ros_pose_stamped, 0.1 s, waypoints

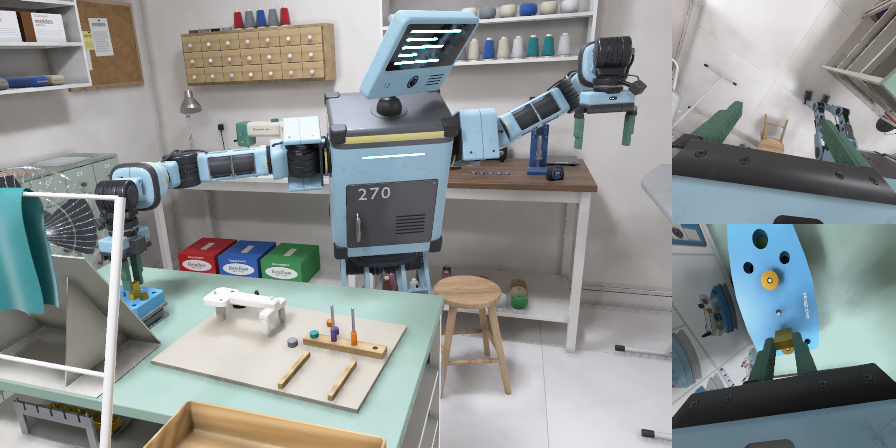R 393 -661 986, 1 0 -100, -91 42 -1, 25. L 315 485 1226, 0 0 -100, 0 -100 0, 110. Base. Camera 1521 -241 1460, -95 5 -31, 7 100 -5
right_pose: {position: {x: 0.3933, y: -0.6614, z: 0.9858}, orientation: {x: -0.540, y: 0.841, z: -0.003, w: 0.001}}
right_gripper: {position: 0.0248}
left_pose: {position: {x: 0.3150, y: 0.4849, z: 1.2260}, orientation: {x: 1.000, y: 0.001, z: 0.002, w: 0.000}}
left_gripper: {position: 0.1100}
base: {forward: 0.0000, left: 0.0000, turn_left: 0.000}

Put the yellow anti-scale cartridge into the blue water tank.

right_pose: {position: {x: 0.3930, y: -0.6611, z: 0.9832}, orientation: {x: -0.543, y: 0.840, z: -0.001, w: 0.000}}
right_gripper: {position: 0.0001}
left_pose: {position: {x: 0.3152, y: 0.4848, z: 1.2257}, orientation: {x: 1.000, y: 0.001, z: 0.001, w: -0.001}}
base: {forward: -0.0001, left: 0.0004, turn_left: 0.000}
